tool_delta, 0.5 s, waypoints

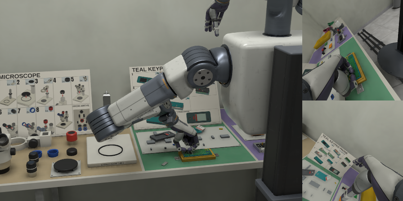R 245 279 1634, 0 100 0, -17 0 98, 96, tips 15 -12 123, 21 106 124, 4 106 125, -13 107 122, -28 104 102. L 136 722 1430, 1 100 -4, -98 1 -20, 0, tips 17 -35 106, 19 -55 107, 7 -44 69, -9 -41 61, -21 -40 55. Base. Camera 1530, 0 33 94, 100 1 0

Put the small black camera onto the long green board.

R500500500 L499500508500499500500t500498499i500501500m500500500r500500500l500500500 B500500500
